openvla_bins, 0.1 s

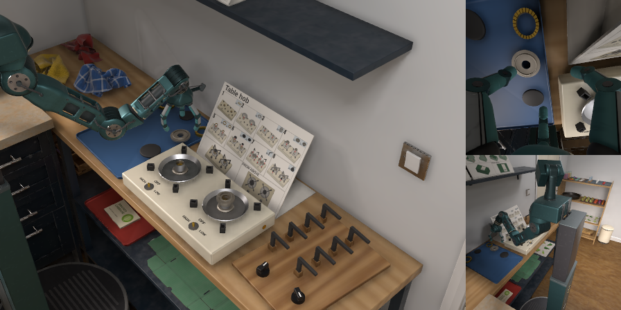R -184 -118 2094, 0 78 62, 3 62 -78, 101, tips 0 -59 153, 51 30 152, -51 29 153. Base. Camera 1343, 0 -78 -63

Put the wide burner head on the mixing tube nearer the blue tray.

125 131 142 128 122 123 175 128 128 128 128 128 128 128 128 128 128 128 128
